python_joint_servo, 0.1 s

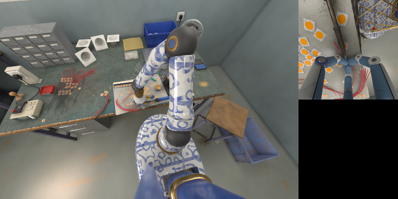R joints 13 36 40 133 -53 28 -68, 364 126 764, 0 0 -100, -75 66 0, 0, tips 0 -8 133, 7 4 133, -7 4 133. Torso joints 473. Base. Camera 4 137 1480, 48 -11 -87, -22 -98 0
arm.servo_j([0.232, 0.625, 0.697, 2.325, -0.918, 0.486, -1.194])
arm.gripper.move(0.000)
arm.move_thumb(0.000, -0.008, 0.133)
arm.move_index(0.007, 0.004, 0.133)
arm.move_middle(-0.007, 0.004, 0.133)
torso.move(0.473)
base.move(0.000, 0.000, 0.000)

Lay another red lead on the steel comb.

arm.servo_j([0.243, 0.618, 0.708, 2.328, -0.908, 0.492, -1.205])
arm.move_thumb(0.000, -0.004, 0.132)
arm.move_index(0.002, 0.001, 0.133)
arm.move_middle(-0.002, 0.001, 0.133)
